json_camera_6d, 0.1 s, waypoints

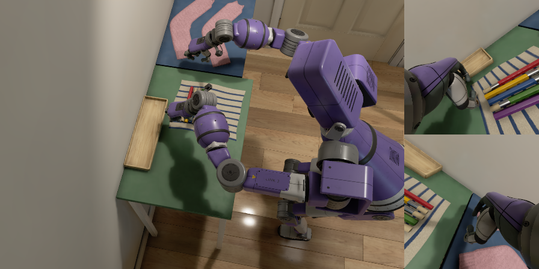R -18 -318 1646, 2 43 90, -98 -19 11, 16, tips 17 25 106, 17 68 108, 7 44 74, -10 41 66. L -89 -66 1529, 1 43 90, 98 19 -10, 16, tips 17 -25 106, 17 -68 107, 6 -44 74, -10 -40 66. Base. Camera 1402, -2 -43 -90
{"right": {"position": [-0.018, -0.318, 1.646], "rotation": [-0.216, 0.882, -0.419, -0.976, -0.187, 0.111], "gripper": 0.016, "thumb": [0.017, 0.025, 0.106], "index": [0.017, 0.068, 0.108], "middle": [0.007, 0.044, 0.074], "ring": [-0.010, 0.041, 0.066]}, "left": {"position": [-0.089, -0.066, 1.529], "rotation": [0.213, -0.882, 0.420, 0.977, 0.187, -0.103], "gripper": 0.016, "thumb": [0.017, -0.025, 0.106], "index": [0.017, -0.068, 0.107], "middle": [0.006, -0.044, 0.074], "ring": [-0.010, -0.040, 0.066]}, "base": [0.000, 0.000, 0.000]}

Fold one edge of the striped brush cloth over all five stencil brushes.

{"right": {"position": [-0.018, -0.318, 1.647], "rotation": [-0.216, 0.882, -0.418, -0.976, -0.189, 0.106], "gripper": 0.016, "thumb": [0.017, 0.026, 0.107], "index": [0.017, 0.068, 0.108], "middle": [0.007, 0.044, 0.074], "ring": [-0.010, 0.041, 0.066]}, "left": {"position": [-0.088, -0.065, 1.529], "rotation": [0.218, -0.880, 0.421, 0.976, 0.193, -0.102], "gripper": 0.016, "thumb": [0.017, -0.026, 0.106], "index": [0.017, -0.068, 0.107], "middle": [0.006, -0.043, 0.074], "ring": [-0.010, -0.040, 0.064]}, "base": [0.006, -0.006, 0.000]}
